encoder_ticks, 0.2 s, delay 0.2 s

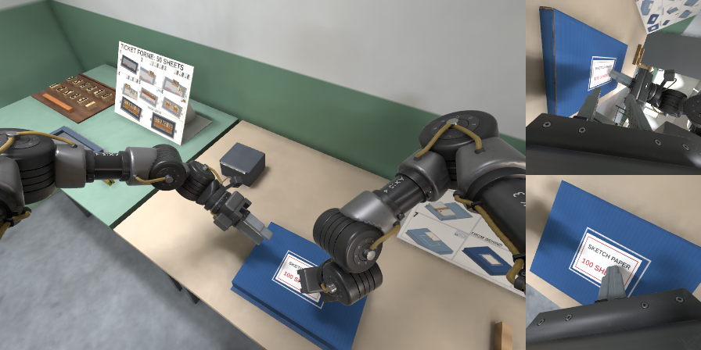R joints 81 13 -122 133 -71 -50 19, 360 -120 877, 31 15 -94, 17 -98 -10, 0. L joints 77 25 -111 90 -25 39 -45, 433 1 951, -45 -76 -47, -24 -40 88, 45. Torso joints 817. Base. Head 0 48. Camera 130 -1 1511, 67 0 -74, 0 -100 0
2969,2194,655,3559,1245,1481,2260,0,2930,2331,789,3070,1769,2488,1531,45,817,0,0,2048,2047,2595

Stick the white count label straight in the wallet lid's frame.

2953,2174,678,3492,1269,1507,2206,0,2952,2348,799,3086,1756,2502,1543,45,817,0,0,2048,2047,2595
